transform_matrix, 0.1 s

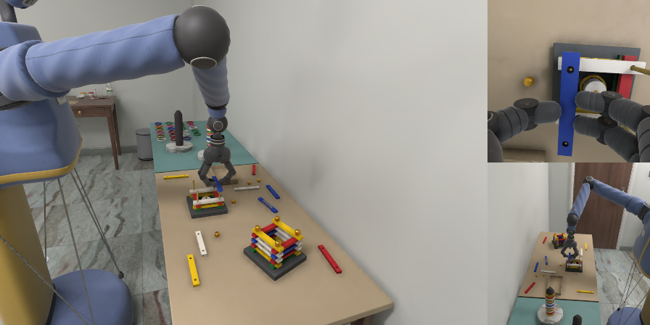R 675 -206 103, 0 0 -100, -100 7 0, 13, tips 0 -20 158, 15 16 159, -15 16 160. Base. Camera 355 -1170 644, 38 84 -40, 92 -39 5
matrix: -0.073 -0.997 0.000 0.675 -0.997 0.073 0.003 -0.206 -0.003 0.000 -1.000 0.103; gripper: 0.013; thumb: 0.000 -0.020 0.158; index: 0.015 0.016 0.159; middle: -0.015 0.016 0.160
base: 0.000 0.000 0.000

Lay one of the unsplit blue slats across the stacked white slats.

matrix: -0.073 -0.997 0.001 0.674 -0.997 0.073 0.003 -0.206 -0.003 -0.001 -1.000 0.083; gripper: 0.000; thumb: 0.000 -0.015 0.156; index: 0.015 0.013 0.158; middle: -0.015 0.013 0.158
